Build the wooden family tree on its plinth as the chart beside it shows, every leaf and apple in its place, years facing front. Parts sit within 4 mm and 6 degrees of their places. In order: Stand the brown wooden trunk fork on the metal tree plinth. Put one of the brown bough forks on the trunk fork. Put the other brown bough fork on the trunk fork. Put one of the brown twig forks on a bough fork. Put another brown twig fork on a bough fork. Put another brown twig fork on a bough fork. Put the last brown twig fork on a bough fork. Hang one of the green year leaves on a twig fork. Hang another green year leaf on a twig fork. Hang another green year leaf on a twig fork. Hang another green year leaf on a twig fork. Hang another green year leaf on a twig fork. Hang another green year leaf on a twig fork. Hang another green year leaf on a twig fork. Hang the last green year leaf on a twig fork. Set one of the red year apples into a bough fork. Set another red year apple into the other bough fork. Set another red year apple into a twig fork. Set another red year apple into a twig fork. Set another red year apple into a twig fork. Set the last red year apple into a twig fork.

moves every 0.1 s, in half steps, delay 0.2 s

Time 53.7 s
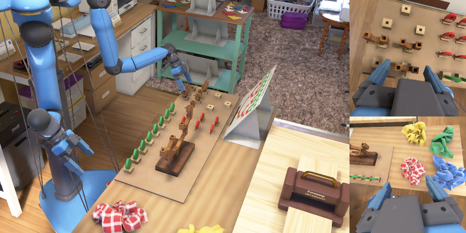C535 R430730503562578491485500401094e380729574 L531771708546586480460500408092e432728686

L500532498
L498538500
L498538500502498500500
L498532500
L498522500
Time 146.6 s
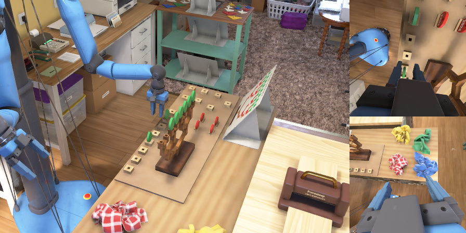C535 R399711478562578491485500401094e349709549 L494765634499600498592500460032e416706651

L533524579
L528518565
L521512547
L511506524
L504502508
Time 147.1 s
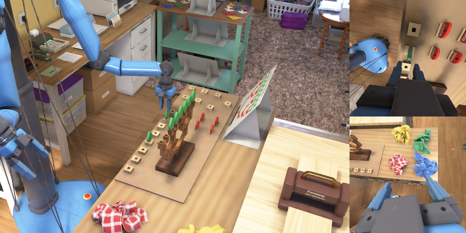C535 R399711478562578490485500401094e349709549 L501772653499600499592500460032e423704656

hold
hold
L500518498502500500500
L502538498
L502542498502500498500
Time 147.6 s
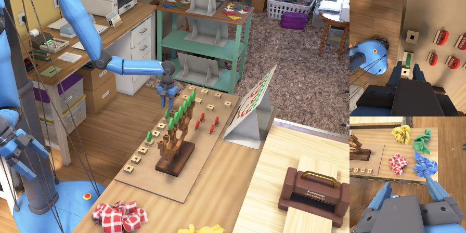C535 R399711478562578490485500401094e349709549 L503773655500600500592500460032e424704656

L500534500
L498518500
hold
hold
L500500500500500500468
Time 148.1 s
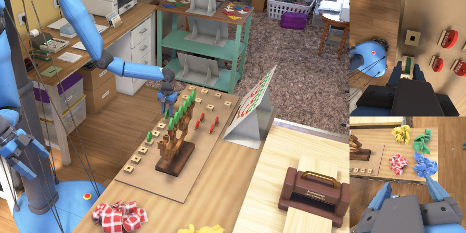C535 R399711478562578490485500401094e349709549 L503781654500600501592500460032e425703656

L500500500
hold
hold
hold
hold
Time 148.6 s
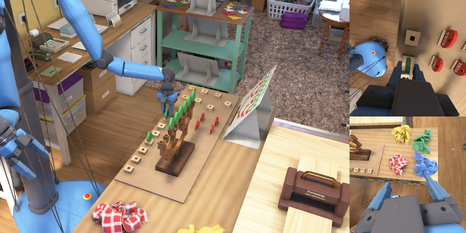C535 R399711478562578490485500401094e349709549 L503781654500600501592500460016e425703656

hold
hold
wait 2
L500484500
L500468500
L498460498
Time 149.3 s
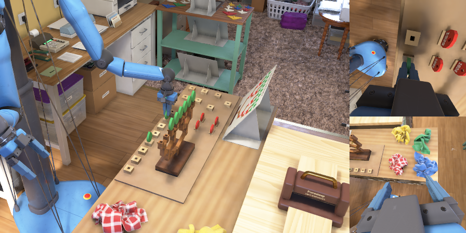C535 R399711478562578490485500401094e349709549 L503780654501600501592500460009e424703656

L496460492
L485458470
L474456445498500502500
L466454431
L462452423498500502500
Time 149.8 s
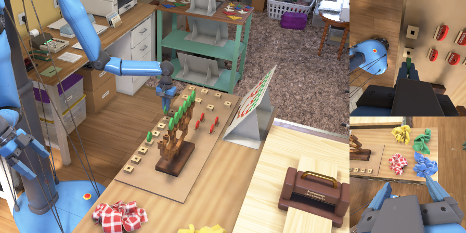C535 R399711478562578490485500401094e349709549 L499767646500600500592500460009e420705654

L463452419
L467452419498500502500
L473452417496500502500
L481454413
L491454410498500502500
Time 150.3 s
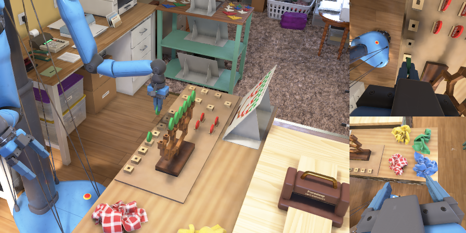C535 R399711478562578490485500401094e349709549 L490755625500600499592500460009e415706649

L497454410498500502500
L503456410
L507456410498500502500
L509456410496500502500
L513456410
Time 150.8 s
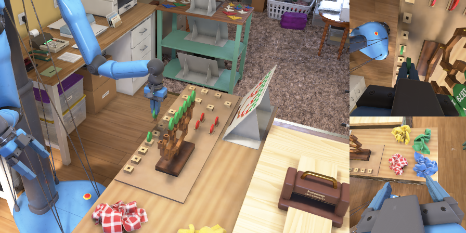C535 R399711478562578490485500401094e349709549 L490742600499600498592500460009e422702639

L515458410
L517458410498500500500
L519458411
L521458413496500500500
L523462417
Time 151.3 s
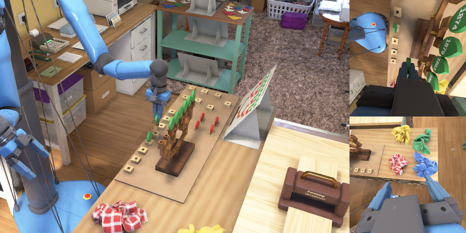C535 R399711478562578490485500401094e349709549 L494730575498600496592500460009e433692624

L520466425
L516470438498500500500
L513478456
L507488478
hold
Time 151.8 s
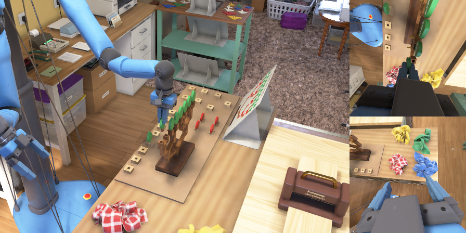C535 R399711478562578490485500401094e349709549 L499722556498600495592500460009e442679611

hold
L500500502
L500500500
L506502498
L518508495498502502500
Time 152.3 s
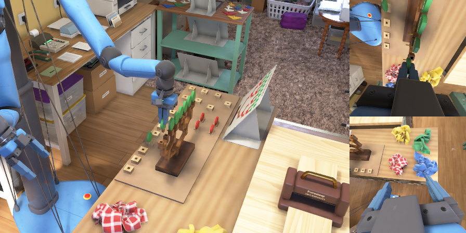C535 R399711478562578490485500401094e349709549 L499721555498600494592500460009e442678611

L522514495
L512516496
L502518498
L500518498498500500500
L498518500496500500500
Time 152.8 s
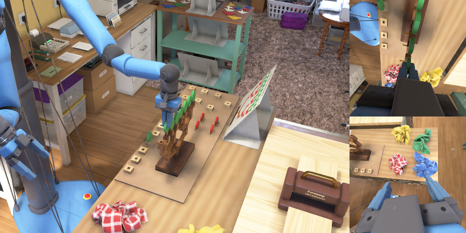C535 R399711478562578490485500401094e349709549 L503726554497600493591500460009e444675610

L500518502494500502500
L502514504
hold
L500502502
hold
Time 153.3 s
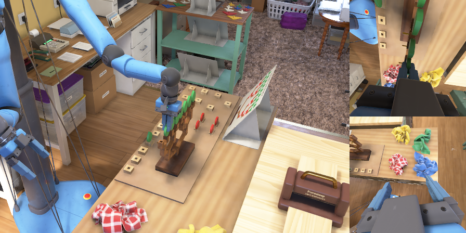C535 R399711478562578490485500401094e349709549 L503730554496599490591500459009e444676611

hold
hold
L500500500500500500523
hold
hold
hold
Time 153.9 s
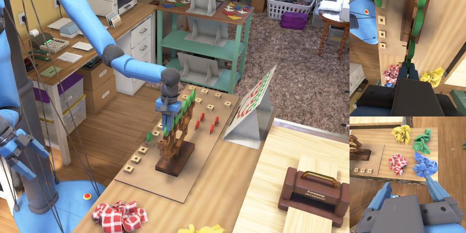C535 R399711478562578490485500401094e349709549 L503730554496599490591500459013e444677611

hold
hold
L500494500
L500476502
L500454506
L498436510
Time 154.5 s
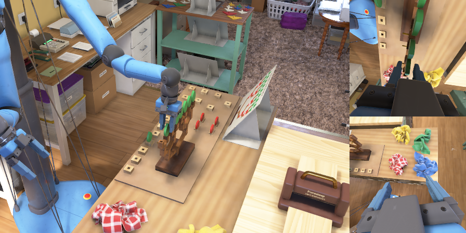C535 R399711478562578490485500401094e349709549 L503729555495599490591500459032e444676611

L489434516
L463470529502500500500
L437516540504500500500
L425546544504500500500
L425560544504500500500
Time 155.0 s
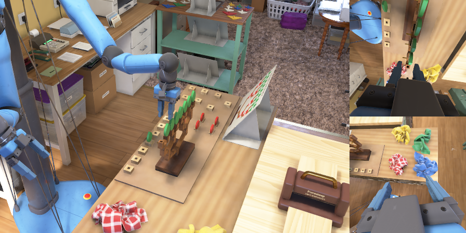C535 R399711478562578491485500401094e349709549 L497717560496600491591500460032e439683615

L430570546504500498500
L440574550
L456576557504500500500
L470578563504500500500
L484580568504500498500
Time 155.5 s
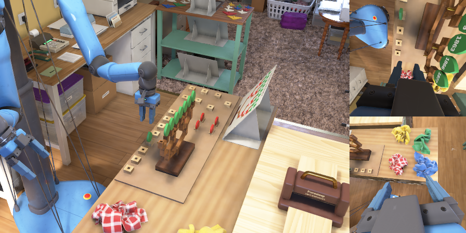C535 R399711478562578491485500401094e349709549 L479735573498600494591500460032e422700629

L496580570504500498500
L506578570504500498500
L512576570504500498500
L516572569
L520564565504500498500
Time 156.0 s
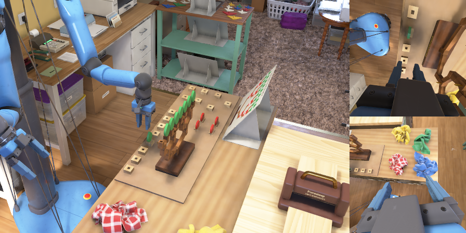C535 R399711478562578490485500401094e349709549 L477759594499600498592500460032e413706641

L518552553
L515538536
L507518518
L502504506
hold
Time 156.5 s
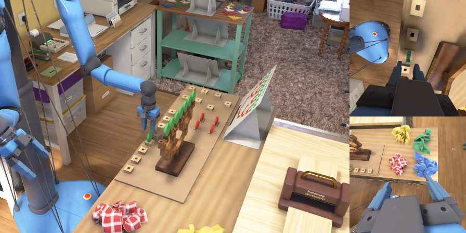C535 R399711478562578490485500401094e349709549 L482772606499600499591500460032e412706645

hold
L500520498
L500540500502500500500
L500540500
L500532500
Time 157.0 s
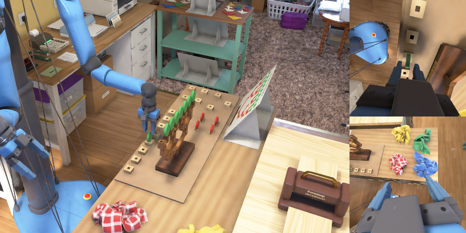C535 R399711478562578490485500401094e349709549 L482778606499600501591501460032e413706644

L500520500500498498500
hold
hold
L500498502500502500468
hold
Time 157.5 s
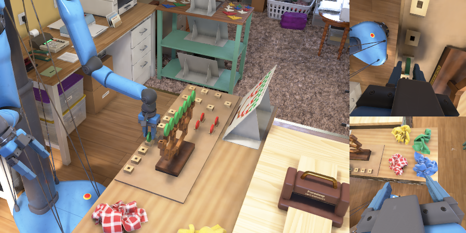C535 R399711478562578490485500401094e349709549 L482781606500600501592500460032e413706644

L500500500
hold
hold
hold
hold
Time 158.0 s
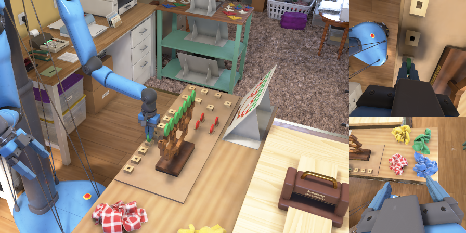C535 R399711478562578490485500401094e349709549 L482781606500600501592500460009e413706644

hold
L500484500
L500466500
L500458498
L500456494
L505444476
L509430458498500502500
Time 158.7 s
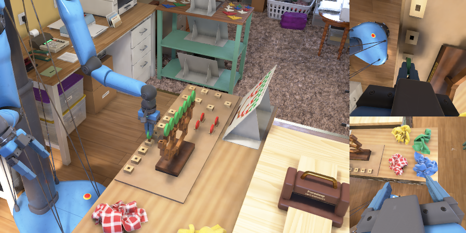C535 R399711478562578490485500401094e349709549 L482773606500600500592500460009e412706644

L512422448496500502500
L512420442
L512418440498500502500
L512418438496500504500
L512422434
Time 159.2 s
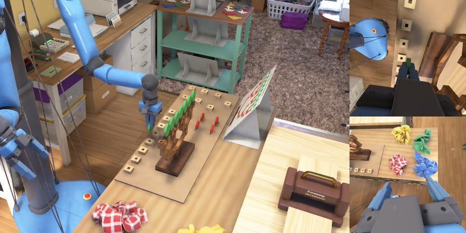C535 R399711478562578490485500401094e349709549 L485754593500600499592500460009e419703637

L514428430496500502500
L516432424496500502500
L517438418496500502500
L519444415496500502500
L519452413494500502500
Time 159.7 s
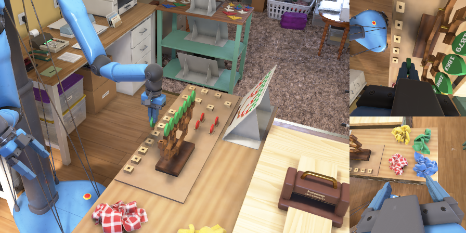C535 R399711478562578490485500401094e349709549 L489732571497600495592500460009e431693623

L519458413494500502500
L517464414
L514474432496500500500
L510484452
L505492476496500500500
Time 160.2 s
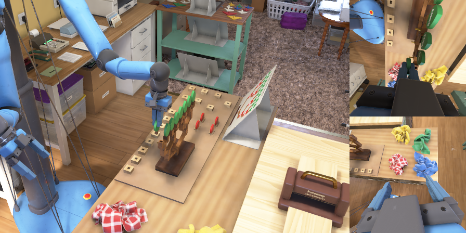C535 R399711478562578490485500401094e349709549 L494721548496600492592501460009e440677608

hold
hold
hold
hold
hold
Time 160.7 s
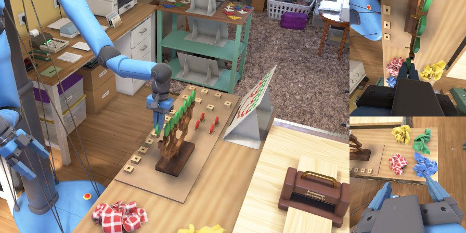C535 R399711478562578490485500401094e349709549 L495720545496599490592500460009e441675606

L512508492
L522516487
L516518491502500500500
L504518494502500498500
L498516492504500496500
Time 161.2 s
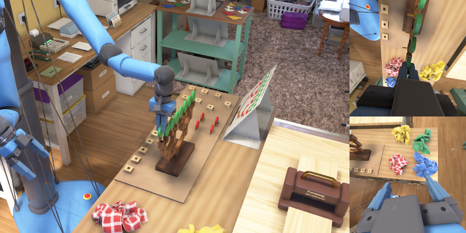C535 R399711478562578490485500401094e349709549 L498723543495599491592501460009e444671604

L494516492506500496500
L494516490506500496500
L494520488506500496500
L494520488508500496500
L496518490508500498500
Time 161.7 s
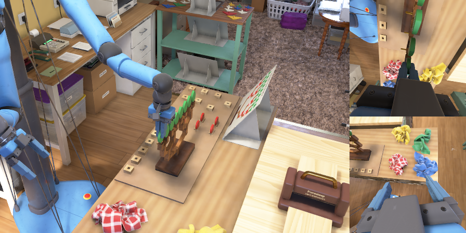C535 R399711478562578490485500401094e349709549 L497728540499600496592500460009e443668601

L498510494504500498500
hold
hold
hold
hold
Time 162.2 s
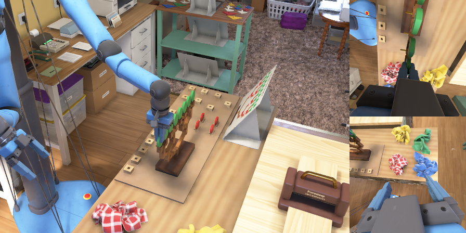C535 R399711478562578490485500401094e349709549 L496731539500600500592500460009e443665598

hold
L500500500500500500523
hold
hold
hold
hold
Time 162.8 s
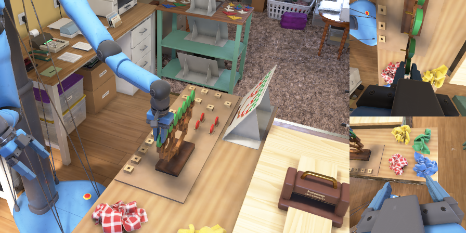C535 R399711478562578490485500401094e349709549 L496731539500600500592500460032e443665598

hold
L500486500
L500464500
L500452510500502498532
L503450526502508496500
L506460548504516494500
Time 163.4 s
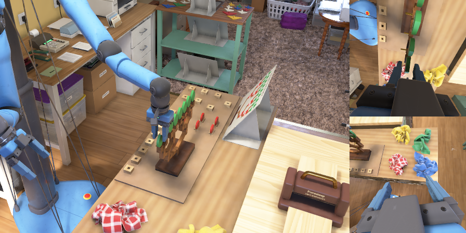C535 R399711478562578491485500401094e349709549 L496726539500600500591500460032e442667599

L512476570504526490500
L513490582506532486500
L513494586506532486500
L513494588506532486500
L513494586508532486500
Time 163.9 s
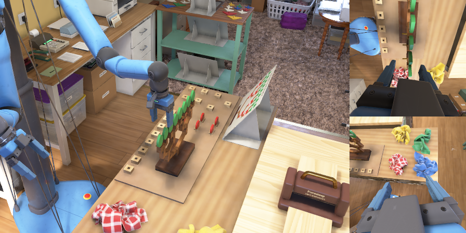C535 R399711478562578491485500401094e349709549 L499718556510599502580493441064e438682611

L513494586508532486500
L515494585506532486500
L517496583506530486500
L521498583508530486500
L523502581506532486500
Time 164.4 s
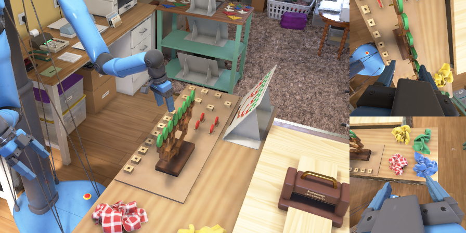C535 R399711478562578491485500401094e349709549 L503716579524597502557487419064e431694625

L523504579506532486500
L526506577506530486500
L528506575506530486500
L530508575507532484500
L534512573507532484500
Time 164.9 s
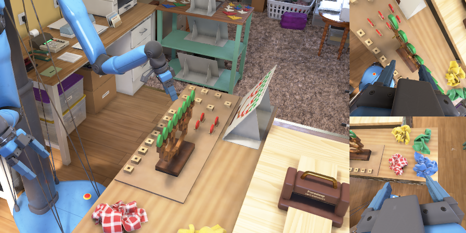C535 R399711478562578491485500401094e349709549 L510717602537593498528487405064e426701638

L534516573506530486500
L536516571506532486500
L538518569506532486500
L538518569506530486500
L538518569505530484500
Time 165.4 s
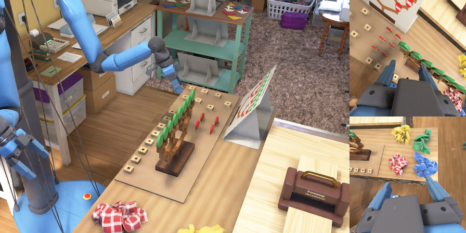C535 R399711478562578491485500401094e349709549 L520721624548587489492491401064e422704649

L538522567505532484500
L544530559506530486500
L553538546506524488500
L551542528504518492500
L542536507502510496500
